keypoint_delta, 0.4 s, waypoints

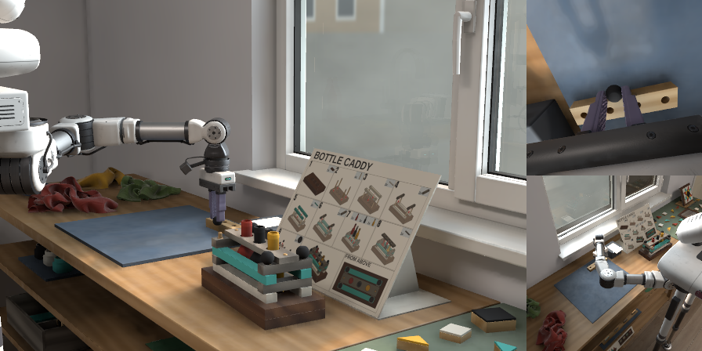R -122 476 2009, 0 100 0, -55 0 83, 23. Base. Camera 538, 0 18 98, 100 0 0

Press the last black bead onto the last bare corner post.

R511438350485500518512500481
